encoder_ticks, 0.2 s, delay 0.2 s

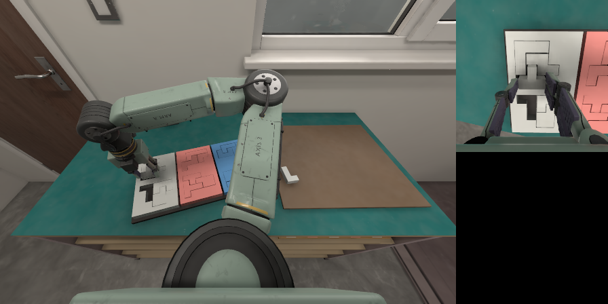R joints 19 107 -83 125 -79 85 91, 520 284 63, 11 4 -99, 28 -96 -1, 50. Torso joints 592. Base. Head 0 50. Camera 233 0 517, 64 0 -77, 0 -100 0
2269,3271,1105,3472,1154,3018,3081,50,592,0,0,2048,2048,2618

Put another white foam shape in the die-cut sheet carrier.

2258,3256,1094,3436,1187,3030,3051,49,592,0,0,2048,2050,2617
